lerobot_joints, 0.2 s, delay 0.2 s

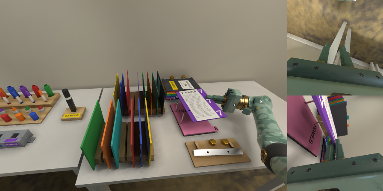R joints 47 36 20 43 143 -123 42, 575 -433 951, 49 87 -6, 0 7 100, 5. L joints -16 6 -13 119 38 -95 39, 294 149 662, 19 -22 -96, 8 97 -21, 28. Torso joints 287. Base. Head -12 37. Camera 172 -19 1336, 78 -17 -61, -21 -98 0
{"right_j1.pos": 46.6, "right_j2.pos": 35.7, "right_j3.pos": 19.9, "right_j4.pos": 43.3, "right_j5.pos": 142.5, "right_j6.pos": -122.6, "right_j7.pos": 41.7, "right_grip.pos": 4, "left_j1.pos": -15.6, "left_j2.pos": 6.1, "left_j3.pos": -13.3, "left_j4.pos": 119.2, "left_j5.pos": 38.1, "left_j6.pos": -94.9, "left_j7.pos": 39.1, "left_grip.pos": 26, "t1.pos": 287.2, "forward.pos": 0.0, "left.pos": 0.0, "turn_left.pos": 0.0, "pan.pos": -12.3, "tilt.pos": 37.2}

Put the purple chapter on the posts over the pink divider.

{"right_j1.pos": 44.3, "right_j2.pos": 34.1, "right_j3.pos": 20.2, "right_j4.pos": 47.5, "right_j5.pos": 141.6, "right_j6.pos": -120.1, "right_j7.pos": 42.2, "right_grip.pos": 0, "left_j1.pos": -15.6, "left_j2.pos": 6.1, "left_j3.pos": -13.3, "left_j4.pos": 119.3, "left_j5.pos": 38.1, "left_j6.pos": -94.9, "left_j7.pos": 39.0, "left_grip.pos": 26, "t1.pos": 287.3, "forward.pos": 0.1, "left.pos": 0.1, "turn_left.pos": 0.0, "pan.pos": -12.3, "tilt.pos": 37.2}
